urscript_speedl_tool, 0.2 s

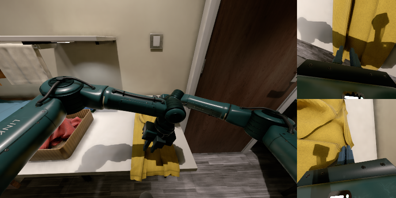R 65 401 536, -35 75 57, -7 -62 78, 3. L 2 382 240, -36 93 1, 93 36 -1, 21. Base. Head -1 31. Camera 429, 0 52 85, 100 0 0

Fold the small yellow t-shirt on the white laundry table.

speedl(in_tool([0.000, 0.000, 0.000, 0.00, 0.00, 0.00]), a=5) # right
rq_move(253) # right
speedl(in_tool([0.049, -0.050, -0.063, -0.29, 0.15, 0.38]), a=5) # left
rq_move(207) # left
set_base([0.000, 0.000, 0.00])
set_head([0.00, 0.00])
